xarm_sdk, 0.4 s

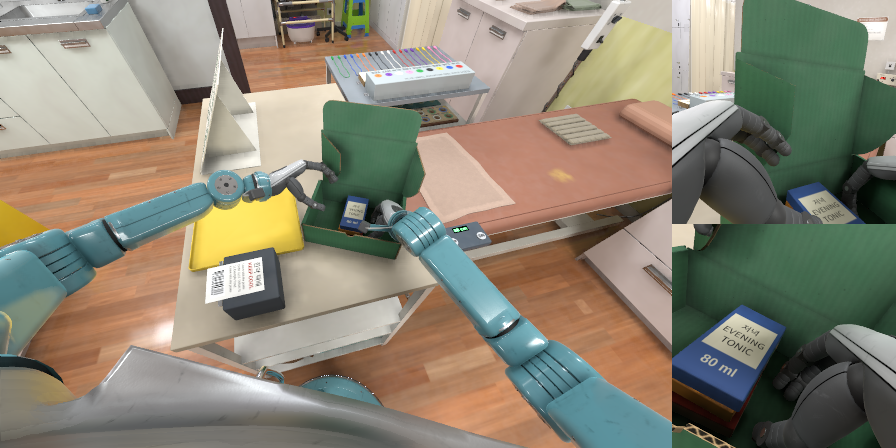R 531 -5 19, 6 33 -94, 100 -6 4, 35, tips 16 22 125, 21 73 125, 4 70 124. L 543 124 118, 4 -82 -57, -95 15 -29, 63, tips 15 -7 125, 22 -85 125, 4 -86 125. Base. Head 12 54. Camera 145 15 554, 58 12 -81, 21 -98 0
right.set_servo_cartesian([531.0, -4.6, 19.1, 177.4, -19.3, 87.7])
right.set_gripper_position(311)
right.move_thumb(15.9, 21.5, 124.6)
right.move_index(21.1, 72.9, 125.4)
right.move_middle(4.2, 70.2, 123.9)
left.set_servo_cartesian([543.3, 123.6, 118.2, -153.1, -50.5, -120.4])
left.set_gripper_position(560)
left.move_thumb(15.2, -7.2, 124.7)
left.move_index(21.8, -85.1, 125.3)
left.move_middle(3.8, -85.9, 125.3)
base.move(0.0, 0.0, 0.0)
head.move(11.9, 54.1)

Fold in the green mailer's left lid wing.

right.set_servo_cartesian([529.6, -5.6, 6.4, 178.3, -19.1, 87.3])
right.set_gripper_position(376)
right.move_thumb(13.7, 21.3, 124.6)
right.move_index(20.9, 73.7, 125.4)
right.move_middle(3.3, 82.6, 129.1)
left.set_servo_cartesian([535.6, 151.1, 117.9, -153.3, -50.5, -120.4])
left.set_gripper_position(577)
left.move_thumb(15.3, -7.0, 124.7)
left.move_index(21.2, -86.5, 125.3)
left.move_middle(4.1, -87.2, 125.4)
base.move(0.1, -0.1, 0.0)
